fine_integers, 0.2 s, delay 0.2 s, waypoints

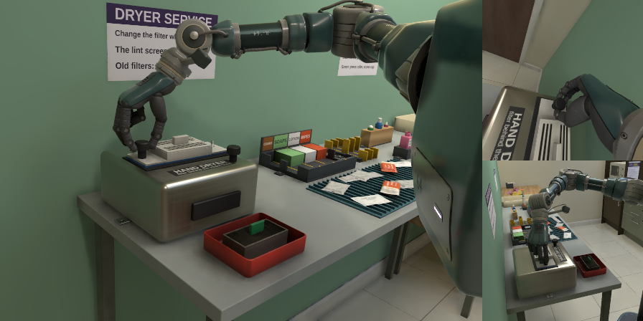R 539 -326 155, -1 0 -100, 80 60 -1, 20, tips 16 27 124, 24 63 125, 6 61 125, -10 43 56, -22 42 51. Base. Camera 215 378 372, 17 -94 -30, -98 -20 8
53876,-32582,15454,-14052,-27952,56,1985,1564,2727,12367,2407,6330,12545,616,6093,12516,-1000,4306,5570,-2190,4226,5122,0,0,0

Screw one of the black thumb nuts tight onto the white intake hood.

53687,-32613,15449,-13904,-28027,143,686,1563,2623,12367,2403,6436,12547,617,6200,12516,-1012,4334,5548,-2133,4149,5153,16,16,5
